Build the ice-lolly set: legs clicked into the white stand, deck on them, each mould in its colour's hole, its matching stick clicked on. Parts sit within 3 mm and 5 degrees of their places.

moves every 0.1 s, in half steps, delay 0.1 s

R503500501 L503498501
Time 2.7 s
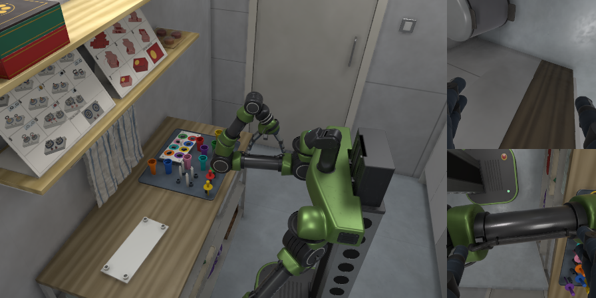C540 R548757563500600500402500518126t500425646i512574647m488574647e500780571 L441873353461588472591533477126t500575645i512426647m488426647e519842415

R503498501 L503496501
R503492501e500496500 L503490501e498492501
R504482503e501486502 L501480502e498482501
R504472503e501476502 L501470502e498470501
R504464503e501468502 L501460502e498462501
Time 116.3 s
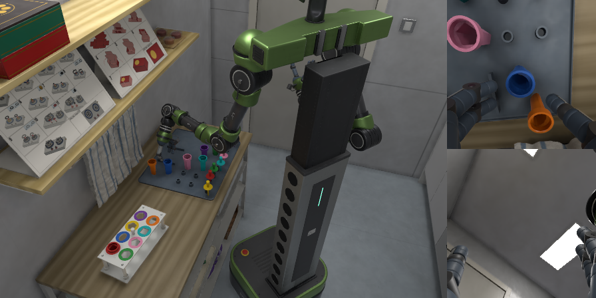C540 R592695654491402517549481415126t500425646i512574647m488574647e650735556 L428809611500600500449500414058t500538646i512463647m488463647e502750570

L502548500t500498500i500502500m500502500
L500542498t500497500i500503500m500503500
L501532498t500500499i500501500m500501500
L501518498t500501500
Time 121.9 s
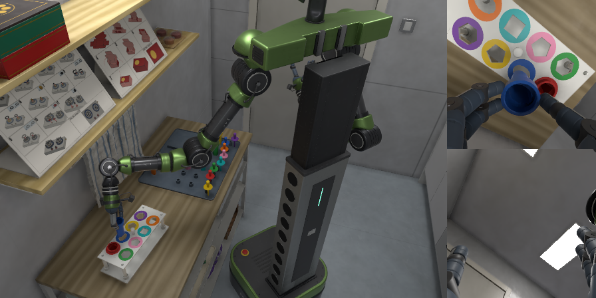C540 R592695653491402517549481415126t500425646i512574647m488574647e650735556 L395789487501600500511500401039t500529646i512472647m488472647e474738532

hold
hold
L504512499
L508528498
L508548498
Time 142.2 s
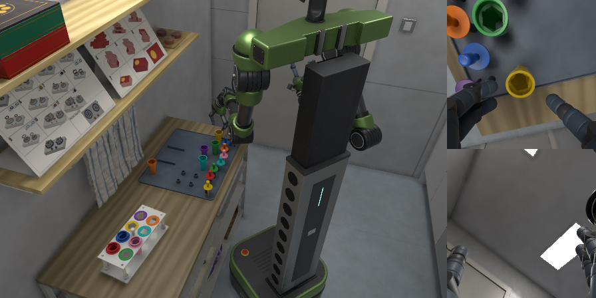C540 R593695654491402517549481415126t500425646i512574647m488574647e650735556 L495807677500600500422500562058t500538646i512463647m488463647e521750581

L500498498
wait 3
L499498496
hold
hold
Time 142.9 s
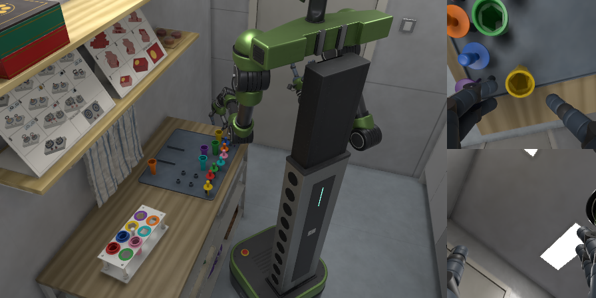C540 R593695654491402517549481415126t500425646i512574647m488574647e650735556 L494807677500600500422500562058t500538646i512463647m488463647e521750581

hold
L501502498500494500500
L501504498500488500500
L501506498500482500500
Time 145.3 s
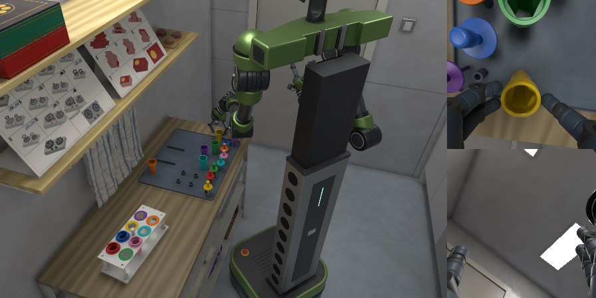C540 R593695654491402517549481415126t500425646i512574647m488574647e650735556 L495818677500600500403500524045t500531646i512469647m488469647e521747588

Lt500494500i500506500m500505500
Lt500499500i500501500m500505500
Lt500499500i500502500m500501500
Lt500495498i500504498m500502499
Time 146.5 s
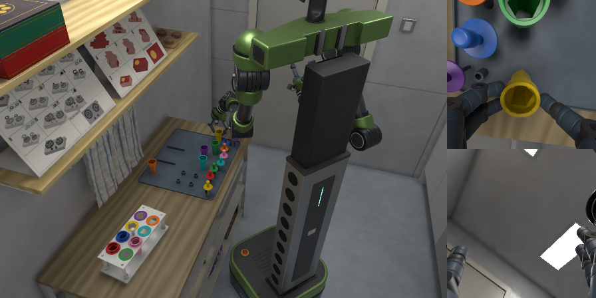C540 R593695654491402517549481415126t500425646i512574647m488574647e650735556 L494815677500600500403500524039t500528645i512472647m488472646e521747587

L488388478500498500500
L476388453500494500500
L460404423498488499500
L449434397498486499500
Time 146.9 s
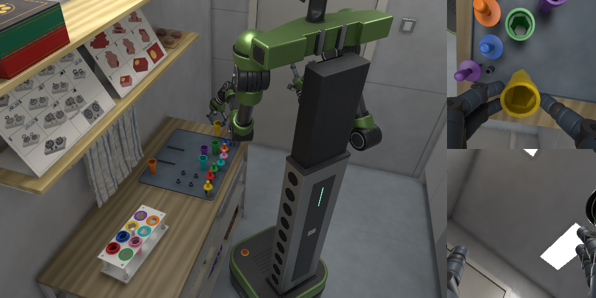C540 R593695654491402517549481415126t500425646i512574647m488574647e650735556 L492799672500600501403500523039t500528645i512472647m488472646e521749584

L440460383498484500500
L438482375500484500500
L435490374500482500500
L435494374500482500500
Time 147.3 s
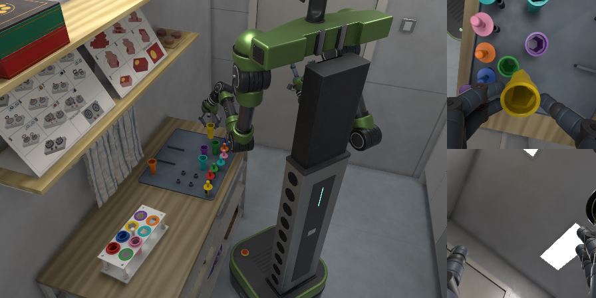C540 R592695654491402517549481415126t500425646i512574647m488574647e650735556 L482792653500600501401500513039t500528645i512472647m488472646e520753571

L435496374498482500500
L435498374498484500500
L436496376498484500500
L436496376500484502500
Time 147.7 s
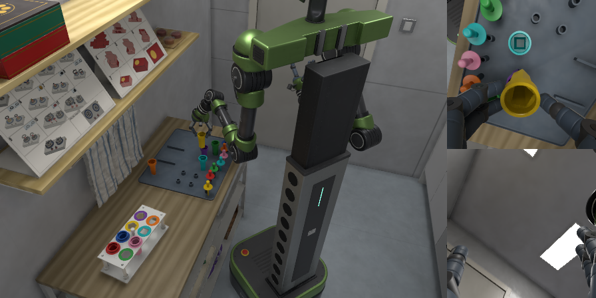C540 R593695654491402517549481415126t500425646i512574647m488574647e650735556 L471791632501600500400501503039t500528645i512472647m488472646e522755556

L438496375500482502500
L438496375500482502500
L437496374498482500500
L436496376498482500500
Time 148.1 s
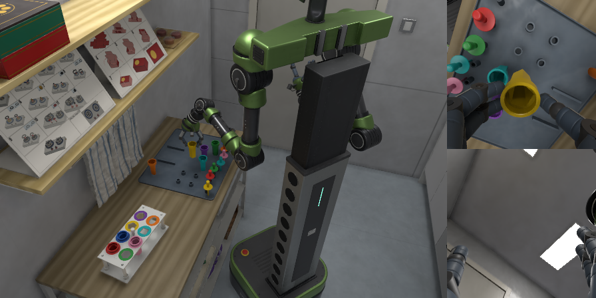C540 R593695654491402517549481415126t500425646i512574647m488574647e650735556 L460790610500600501400500493039t500528645i512472647m488472646e528755546

L436496376498482500500
L436496376499484502500
L436496376499484502500
L436498376499484502500
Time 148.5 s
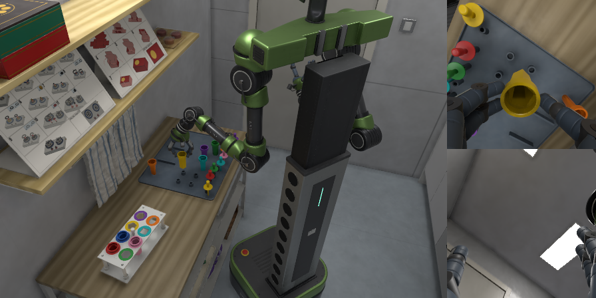C540 R593695654491402517549481415126t500425646i512574647m488574647e650735556 L448790589500600501401501483039t500528645i512472647m488472646e534754543

L436496376500482500500
L434496376500482500500
L434496376500482500500
L434496376499482502500
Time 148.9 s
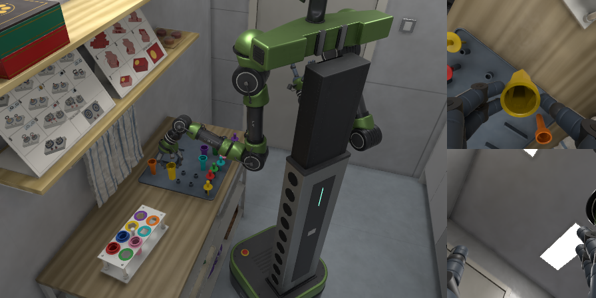C540 R593695654491402517549481415126t500425646i512574647m488574647e650735556 L437789568501600502404501473039t500528645i512472647m488472646e534755547

L436496376499484502500
L435496374499484502500
L435496374498484500500
L436496376498482500500
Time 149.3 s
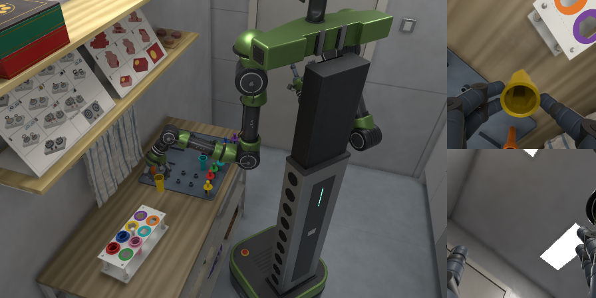C540 R592695654491402517549481415126t500425646i512574647m488574647e650735556 L426789546500600502407501463039t500528645i512472647m488472646e527755550

L434494376498482500500
L436496376498482500500
L436494376498482500500
L438496375500482500500
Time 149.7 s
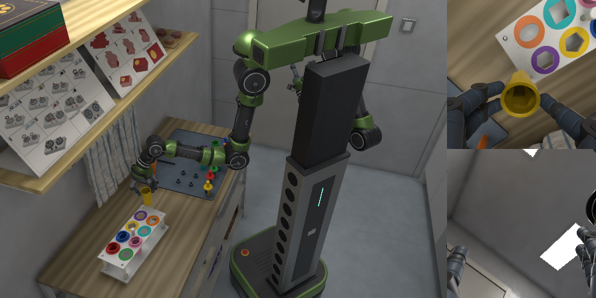C540 R592695654491402517549481415126t500425646i512574647m488574647e650735556 L415789525500600501411501454039t500528645i512472647m488472646e514754548

L439498379500484500500
L447504396500486500500
L459508418498488500500
L476508453
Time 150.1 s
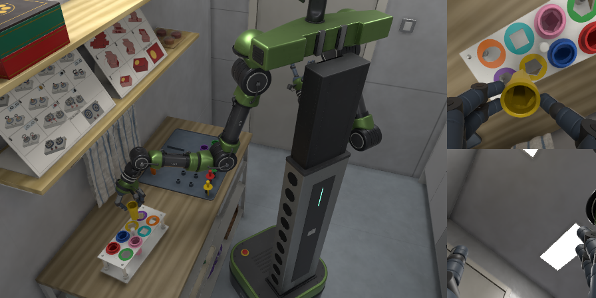C540 R592695653491402517549481415126t500425646i512574647m488574647e650735556 L404789505501600502416502446039t500528645i512472647m488472646e500751542

L490502478
hold
L502496501499500502500
L502498501
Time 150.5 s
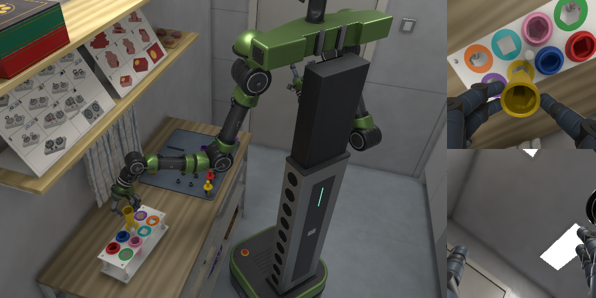C540 R592695654491402517549481415126t500425646i512574647m488574647e650735556 L402790501500600501417501444039t500528645i512472647m488472646e496750539

hold
L502502500
L502514501
L504530501
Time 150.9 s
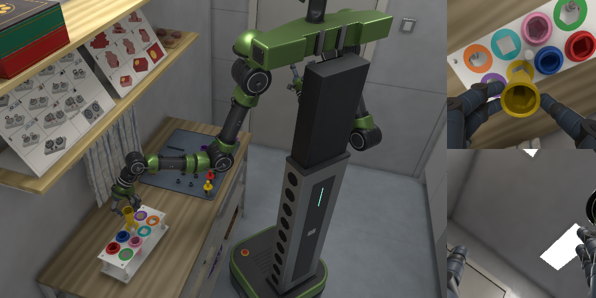C540 R592695653491402517549481415126t500425646i512574647m488574647e650735556 L402790501500600501417500444039t500528645i512472647m488472646e497750539

L505548503
L504560501
L504568501
L502568501500502502500
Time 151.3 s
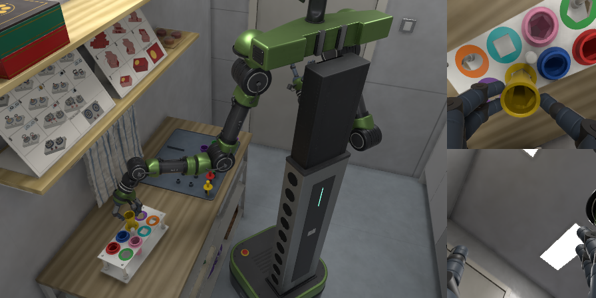C540 R592695653491402517549481415126t500425646i512574647m488574647e650735556 L402798501500600501417501444039t500528645i512472647m488472646e498750540

L502562501
L502550500
L502536500
L502526500
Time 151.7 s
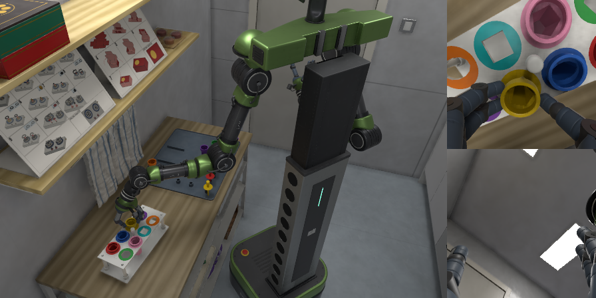C540 R592695653491402517549481415126t500425646i512574647m488574647e650735556 L403809501499600502417500444039t500528645i512472647m488472646e499751540

L502514501
L502506501
hold
hold
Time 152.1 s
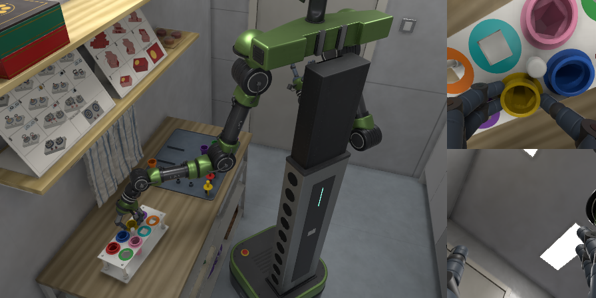C540 R593695654491402517549481415126t500425646i512574647m488574647e650735556 L403811501499600501417500444039t500528645i512472646m488472646e498751540

hold
Lt500498500i500502500m500502500
Lt500501500i500501500m500501500
Lt500502500i500498500m500498500
Lt500503500i500497500m500497500
Lt500504500i500495500m500495500
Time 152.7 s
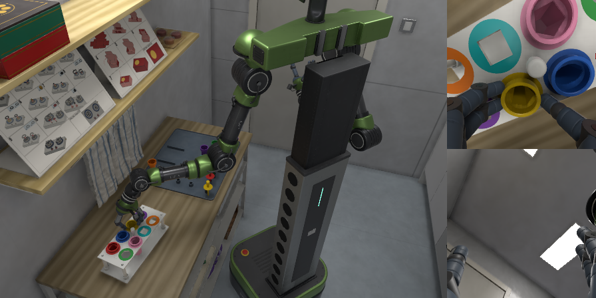C540 R592695654491402517549481415126t500425646i512574647m488574647e650735556 L402811501499600501417500444041t500530645i512471646m488472647e498751540

hold
Li500496500m500496500
Lt500503500i500496500m500497500
hold
Li500497501m500498500
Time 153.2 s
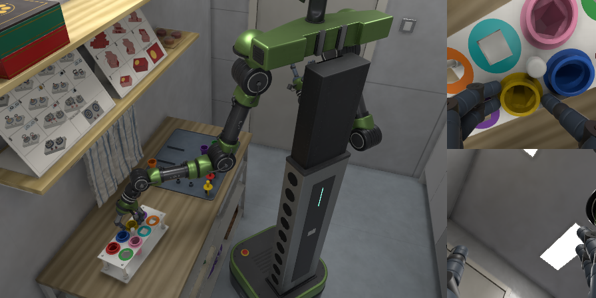C540 R592695653491402517549481415126t500425646i512574647m488574647e650735556 L402811501499600501417500444049t500533645i512467646m488467646e498751540

L502486501t500502500
L502462501
L507438513t500505500i500495500m500496500
L519426534500504500500t500504500i500497500
L535438563500508500500t500503500i500498500
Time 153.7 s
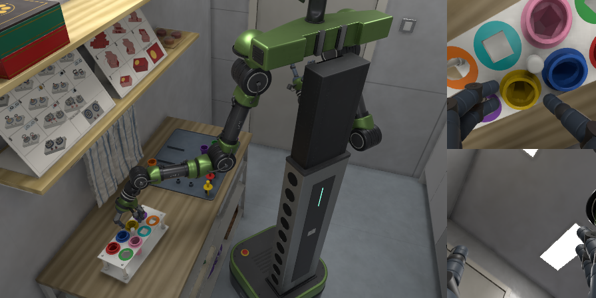C540 R592695653491402517549481415126t500425646i512574647m488574647e650735556 L403805502499600501417500444055t500537645i512464647m488465646e500751541

L550462593500512498500
L559486613500514498500
L564500624500516498500
L565506626500516500500
